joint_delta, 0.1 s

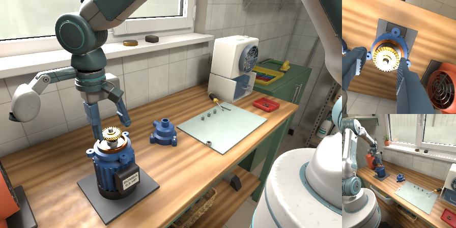R joints -58 34 93 0 53 36, 341 500 221, 1 0 -100, -39 92 0, 66. Torso joints 271. Base. Camera -127 487 539, 81 -31 -50, -35 -94 3

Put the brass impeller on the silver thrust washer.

R513465513506517484500 B500500500
